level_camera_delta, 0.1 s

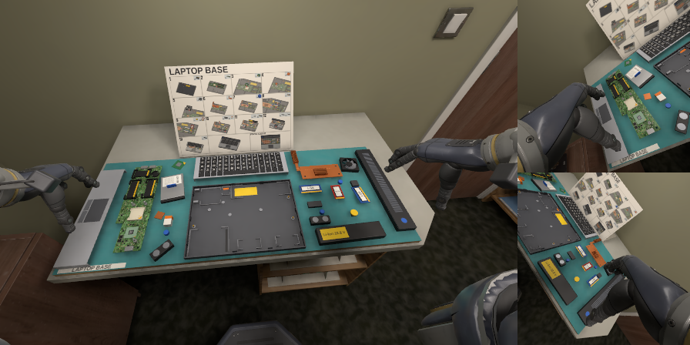R 329 370 286, 1 100 0, -52 0 86, 96, tips 15 -12 123, 21 106 124, 4 106 125, -13 107 122, -28 104 102. L -381 401 259, 0 100 -1, 11 -1 -99, 96, tips 15 9 124, 24 -102 126, 6 -103 125, -10 -41 66, -22 -39 59. Base. Camera 1430, 0 76 65, 100 0 0

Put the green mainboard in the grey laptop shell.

R500500500t500500500 L504519522501467500500t500500500i500498500m500500500r500500500l500500500 B500500500
